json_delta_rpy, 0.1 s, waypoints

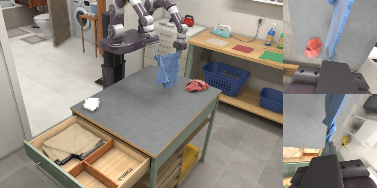R 481 -255 1250, 38 -3 -92, 74 60 29, 5. L 487 63 1131, 1 -7 -100, -100 0 -1, 7. Base. Camera 1362 -1584 1911, -51 69 -52, 79 61 4

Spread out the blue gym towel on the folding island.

{"right": {"position": {"x": -1.2, "y": -0.8, "z": -14.1}, "rotation": {"roll": -1.3, "pitch": 1.6, "yaw": 3.7}, "grip": 0.07}, "left": {"position": {"x": -0.4, "y": 6.0, "z": 5.9}, "rotation": {"roll": 2.8, "pitch": 0.2, "yaw": 0.0}, "grip": 0.00}, "base": {"forward": 0.0, "left": -0.1, "turn_left": 0.0}}
